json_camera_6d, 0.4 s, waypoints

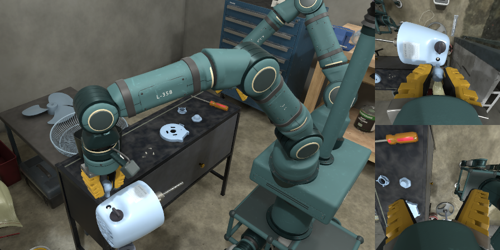R 199 -131 1445, -3 77 63, 90 30 -33, 87. L -176 130 681, -6 81 59, -75 35 -56, 17. Camera 1614, 6 -81 -59
{"right": {"position": [0.199, -0.131, 1.445], "rotation": [0.445, -0.558, 0.700, 0.895, 0.302, -0.328], "gripper": 0.087}, "left": {"position": [-0.176, 0.130, 0.681], "rotation": [0.664, 0.473, -0.579, -0.745, 0.355, -0.565], "gripper": 0.017}}

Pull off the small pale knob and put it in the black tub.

{"right": {"position": [0.199, -0.132, 1.445], "rotation": [0.445, -0.558, 0.700, 0.895, 0.302, -0.328], "gripper": 0.087}, "left": {"position": [-0.226, 0.057, 0.796], "rotation": [0.379, 0.544, -0.748, -0.915, 0.098, -0.392], "gripper": 0.007}}
